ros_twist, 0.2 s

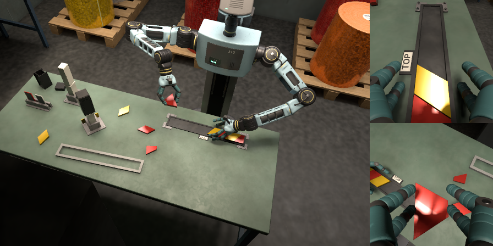R 433 -196 248, 48 32 -82, 56 -83 0, 44, tips 19 -31 131, 19 30 131, -19 32 131, -19 -32 131. L 381 53 34, 0 -78 -63, -100 0 0, 90, tips 19 53 131, 19 -53 131, -19 -52 131, -19 51 131. Base. Camera 1304 90 1297, -58 -13 -80, -29 96 5

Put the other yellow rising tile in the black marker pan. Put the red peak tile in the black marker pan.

right_twist: {linear: {x: -0.014, y: 0.055, z: -0.050}, angular: {x: 0.00, y: 0.00, z: 0.27}}
right_gripper: {position: 0.045}
right_thumb: {thumb_x: 0.000, thumb_y: 0.000, thumb_z: 0.000}
right_index: {index_x: 0.000, index_y: 0.000, index_z: 0.000}
right_middle: {middle_x: 0.000, middle_y: -0.003, middle_z: -0.005}
right_ring: {ring_x: 0.000, ring_y: 0.005, ring_z: 0.000}
left_twist: {linear: {x: 0.002, y: 0.003, z: 0.088}, angular: {x: 0.01, y: -0.02, z: 0.04}}
left_gripper: {position: 0.090}
left_thumb: {thumb_x: 0.000, thumb_y: 0.000, thumb_z: 0.000}
left_index: {index_x: 0.000, index_y: 0.000, index_z: 0.000}
left_middle: {middle_x: 0.000, middle_y: 0.000, middle_z: 0.000}
left_ring: {ring_x: 0.000, ring_y: 0.000, ring_z: 0.000}
cmd_vel: {linear: {x: 0.000, y: 0.000}, angular: {z: 0.00}}
